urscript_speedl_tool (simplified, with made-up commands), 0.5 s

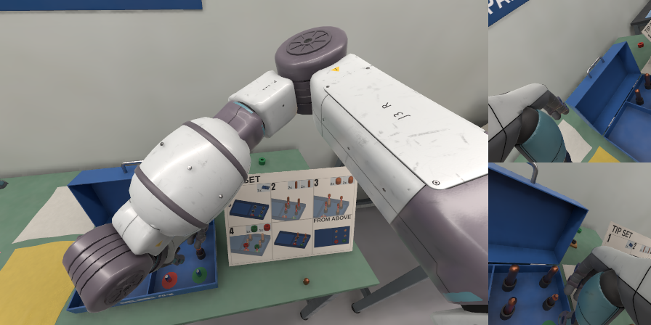R -153 498 210, -1 100 0, 47 0 88, 29, tips 21 33 153, 30 82 154, 6 83 154. L -553 293 196, -1 100 1, -28 1 -96, 119, tips 22 14 152, 30 -130 154, 6 -130 154. Base. Head -10 42. Camera 650, 0 67 74, 100 0 0

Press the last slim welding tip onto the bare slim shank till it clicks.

right: speedl(in_tool([-0.083, 0.036, 0.004, 0.00, 0.00, 0.58]), a=5)
right: rq_move(194)
right: set_thumb([0.000, 0.000, 0.000])
right: set_index([0.000, 0.000, 0.000])
right: set_middle([0.000, 0.000, 0.000])
left: speedl(in_tool([0.000, 0.000, 0.000, 0.00, 0.00, 0.00]), a=5)
left: rq_move(0)
left: set_thumb([0.000, 0.000, 0.000])
left: set_index([0.000, 0.000, 0.000])
left: set_middle([0.000, 0.000, 0.000])
set_base([0.000, 0.000, 0.000])
set_head([0.00, 0.00])
